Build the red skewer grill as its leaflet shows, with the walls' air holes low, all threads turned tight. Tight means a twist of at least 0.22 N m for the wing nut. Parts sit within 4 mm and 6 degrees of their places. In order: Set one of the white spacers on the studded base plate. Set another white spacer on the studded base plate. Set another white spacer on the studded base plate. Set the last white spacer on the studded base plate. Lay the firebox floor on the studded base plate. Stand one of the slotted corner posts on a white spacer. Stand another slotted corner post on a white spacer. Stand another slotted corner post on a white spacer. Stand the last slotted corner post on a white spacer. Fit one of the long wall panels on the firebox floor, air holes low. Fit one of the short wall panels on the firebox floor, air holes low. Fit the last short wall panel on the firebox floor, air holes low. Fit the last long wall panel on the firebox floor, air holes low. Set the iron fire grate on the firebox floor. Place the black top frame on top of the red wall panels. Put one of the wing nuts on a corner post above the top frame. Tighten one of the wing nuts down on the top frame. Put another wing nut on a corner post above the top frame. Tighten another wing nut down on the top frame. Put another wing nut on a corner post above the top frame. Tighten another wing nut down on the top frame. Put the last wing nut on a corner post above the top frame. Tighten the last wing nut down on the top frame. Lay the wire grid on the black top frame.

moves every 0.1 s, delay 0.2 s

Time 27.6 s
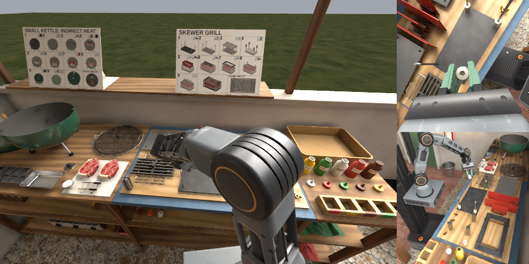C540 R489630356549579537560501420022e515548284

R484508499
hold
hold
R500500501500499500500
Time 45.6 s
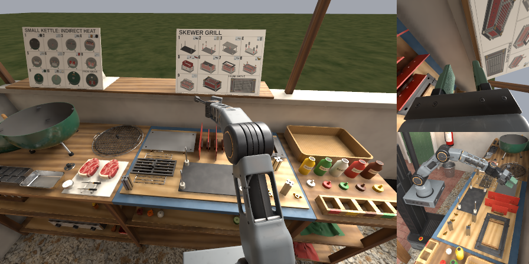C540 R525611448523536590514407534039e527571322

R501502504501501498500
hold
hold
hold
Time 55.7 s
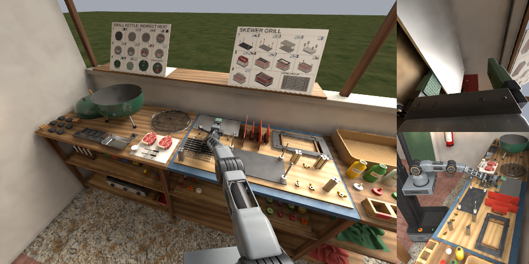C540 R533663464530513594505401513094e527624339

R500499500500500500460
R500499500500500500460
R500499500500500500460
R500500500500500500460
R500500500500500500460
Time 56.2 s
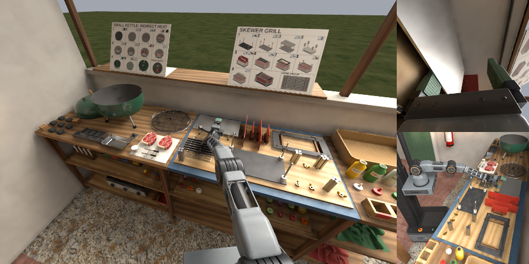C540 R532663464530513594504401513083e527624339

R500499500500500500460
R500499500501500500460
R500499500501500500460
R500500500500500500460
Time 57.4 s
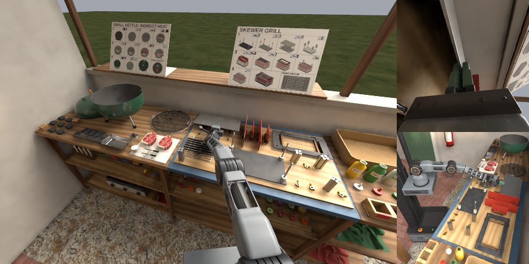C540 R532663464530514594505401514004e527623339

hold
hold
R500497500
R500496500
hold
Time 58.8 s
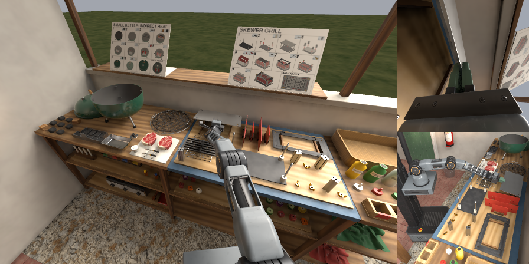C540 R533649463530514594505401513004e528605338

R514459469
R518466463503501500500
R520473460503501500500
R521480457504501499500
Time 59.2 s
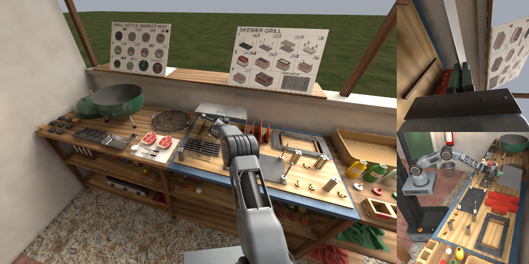C540 R538631451529513595504401512004e531580329

R522484455
R523488453503501499500
R524491452
R523495453504501499500
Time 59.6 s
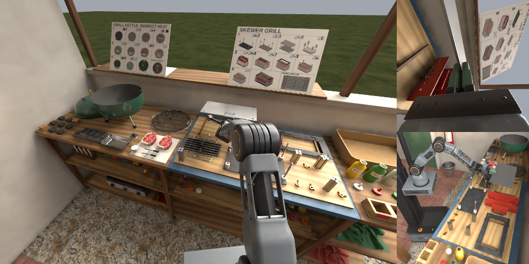C540 R547623432530510595503401510004e535564316

R523497453
R523499453
R524500452503501500500
R524502452504501499500
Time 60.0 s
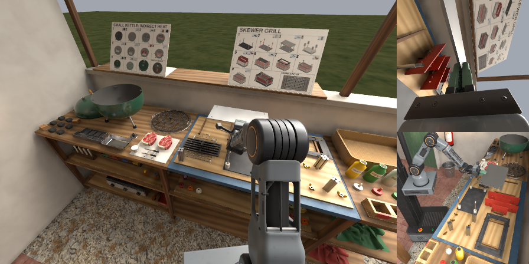C540 R556622412530508595502400508004e539555305

R524504453
R523507453503501499500
R523509454504501500500
R521512458
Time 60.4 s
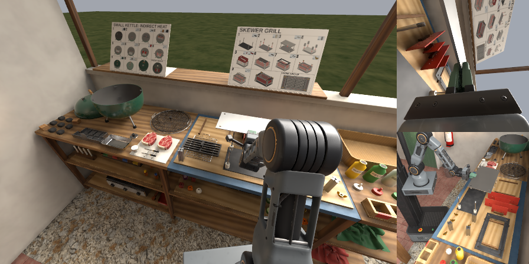C540 R567624389531505595501400505004e543550296

R518514465503501499500
R512515477
R507514488
R503508496
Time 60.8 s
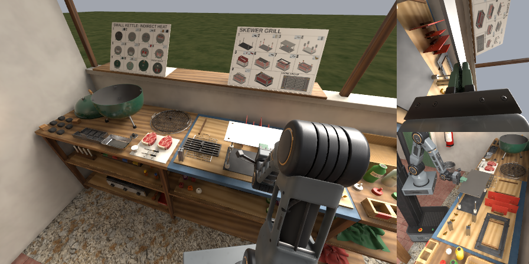C540 R574629375531503595500400503004e548550295

R501503498
hold
hold
hold
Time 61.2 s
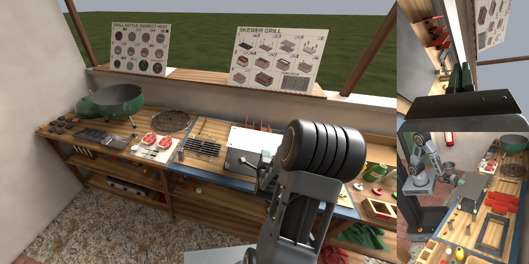C540 R575632373531503595500400503004e549551297

hold
R500499500
R500500500503500500500
hold
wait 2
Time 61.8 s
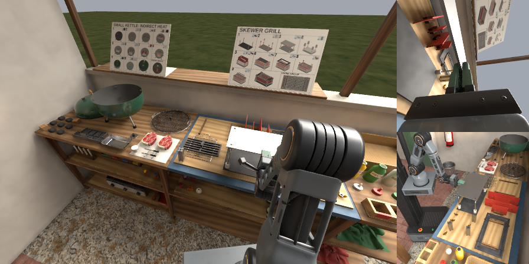C540 R575633373531502595501400502004e550552298

R501503500
R501508501
R501511501
R501510500
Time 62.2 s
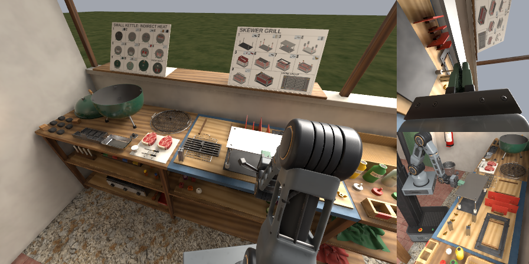C540 R575635373531502595501400502004e551553300

R500509499
R500507500
R500506500
R500507500
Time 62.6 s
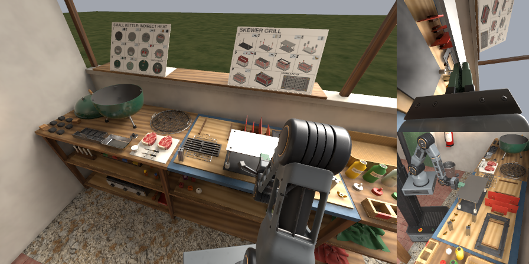C540 R576639373531502595500400502004e552557305

R500511500
R500516500
R500521500
R500522500
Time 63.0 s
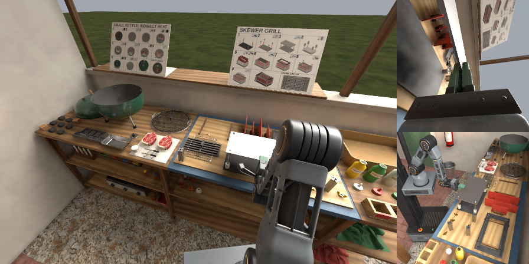C540 R576645374531502595500400502004e554561310

R500523500
R500523500
R500523499
R500521499
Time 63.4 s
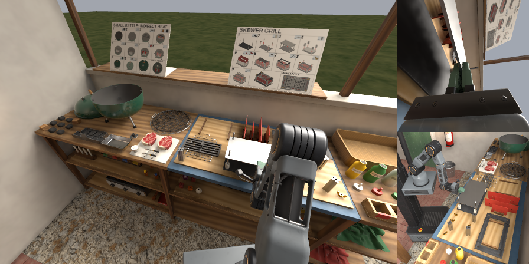C540 R576656374531502595500400502004e557570318

R500517500
R500511500
R500507500501499500500
R500504500
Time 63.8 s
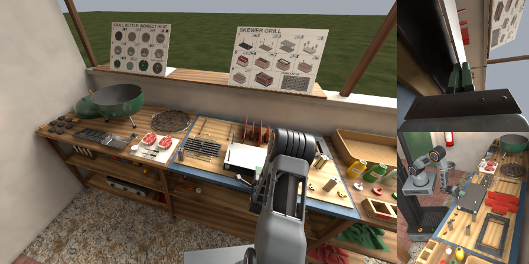C540 R576664373531502595500400502004e559578324

R500501500501500500500
hold
hold
R500499499
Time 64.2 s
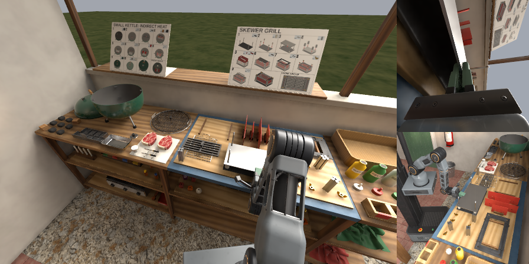C540 R576665374531503595501400503004e559579324

R500500499500500500532
hold
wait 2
R500499500
hold
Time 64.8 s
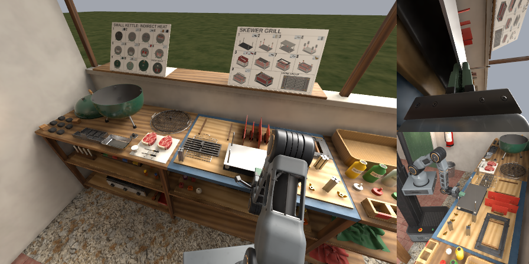C540 R576665374531504595501400504012e560579324

hold
hold
hold
hold
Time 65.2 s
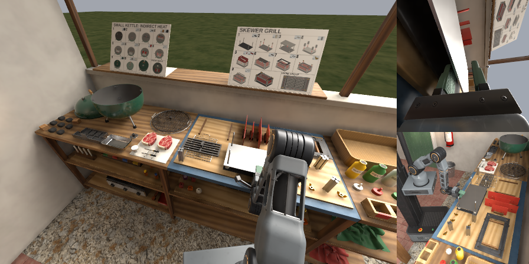C540 R576665374531503595501400503036e560579324

R497500489
R493500478
R492498476
R494495481
R500483491502501501500
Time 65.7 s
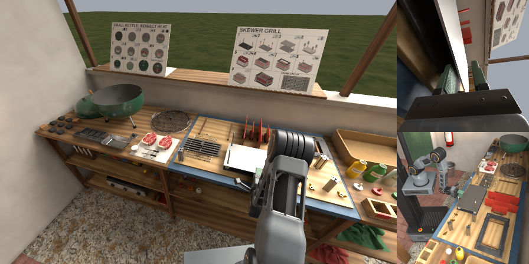C540 R574665368531503595501400503036e560579324

R508469501502503503514
R520461511500506509500
R531459517498508516500
R537465521496510520500
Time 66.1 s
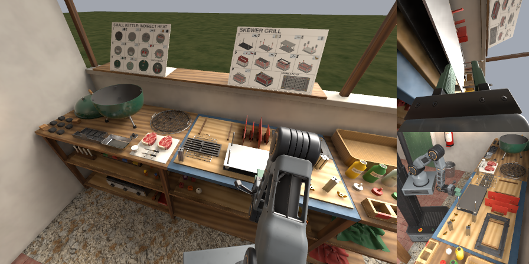C540 R575656365534503594504400502036e558567315

R538472521495512523500
R538478521495513525500
R538482521494513526500
R538485521494513527500
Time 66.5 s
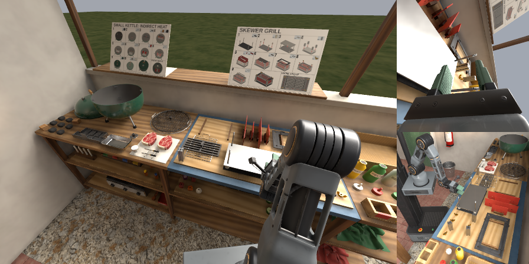C540 R591641374544520588535406504050e554553298

R536488520494514527500
R535491520494514527500
R531494518494513525500
R526496515494511522500
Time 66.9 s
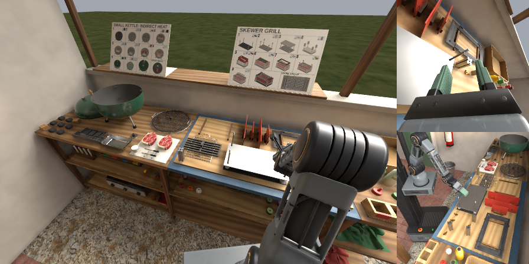C540 R607635383547545576569428500050e556551294

R522498512495510519500
R520500511496509517500
R521502512495510518500
R526506515494512522500
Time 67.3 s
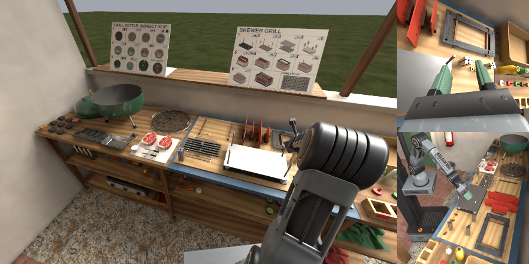C540 R618633389541565564588453491050e560555298

R531511517493514525500
R530524517491513525500
R525534516491511523500
R515535510493507515500
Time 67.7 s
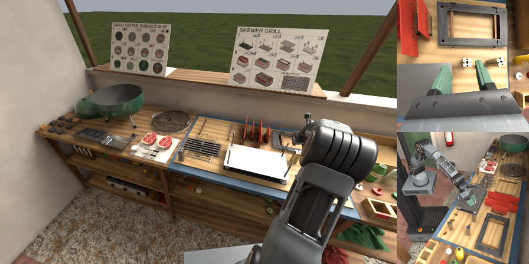C540 R630637396526582551596483477050e572568308

R507529503496503507500
R501515500498501502500
hold
hold
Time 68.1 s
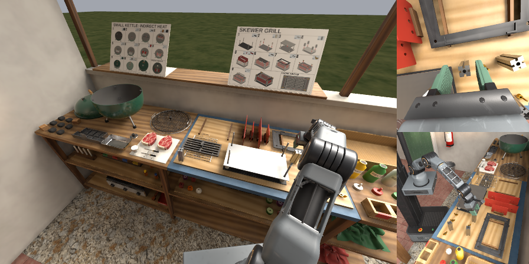C540 R635651399513590541595500470050e579581315

hold
R500511501
R499522501
R499527500
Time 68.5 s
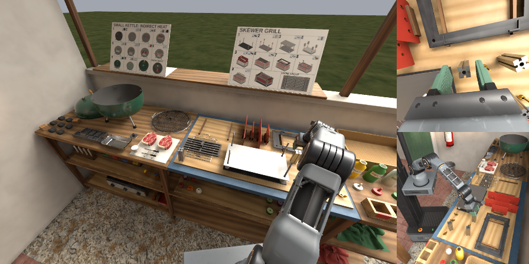C540 R635651399514590541595500469050e579581315

R500523500501500500500
R500514500
hold
R500500499
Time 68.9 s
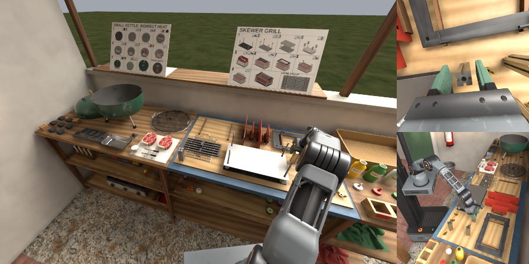C540 R635662399513590541595500470050e580585317

R500500500500500500460
R500500500500500500460
R500500500500500500460
hold
hold
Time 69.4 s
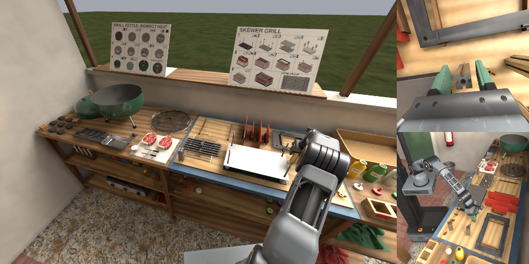C540 R635662399514590542595500469050e580585317

hold
hold
R500500500500500500460
R500500500500500500466
hold
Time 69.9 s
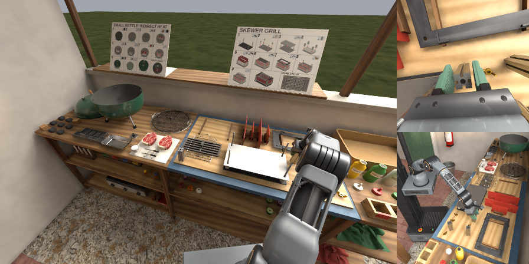C540 R635662399514590542595500469029e580585317

hold
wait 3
R498487499
R496473496
R490458489
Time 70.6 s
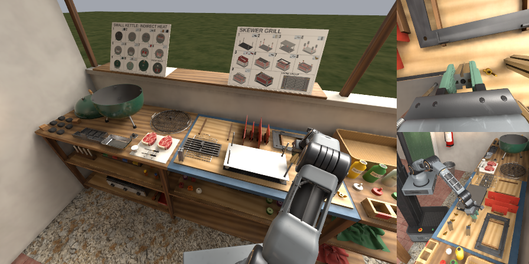C540 R635661399513590542595500469027e580584316

R484451482
R477450475
R472454470
R469458466
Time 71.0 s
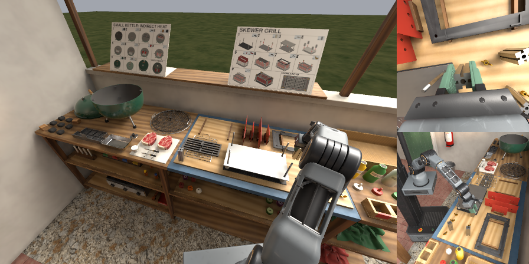C540 R630644394514590542595500469027e573568308

R467461464
R466467462
R467472463
R472485469
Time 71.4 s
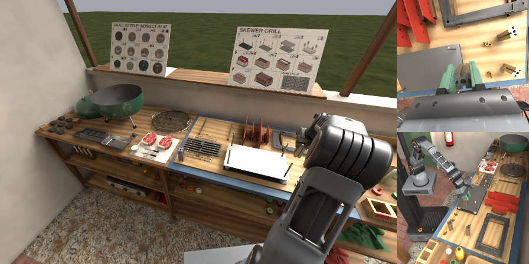C540 R615625377514590542595500469027e560552292

R480497478
R489503489
hold
hold
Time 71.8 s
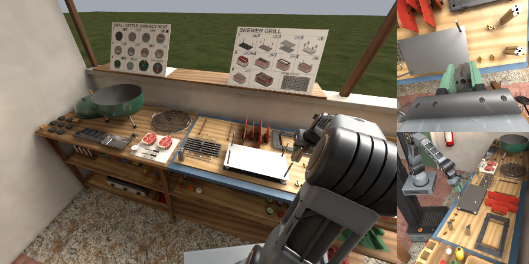C540 R606622367514590542595500469027e552546282

hold
R501505500
R501510500
R500511500
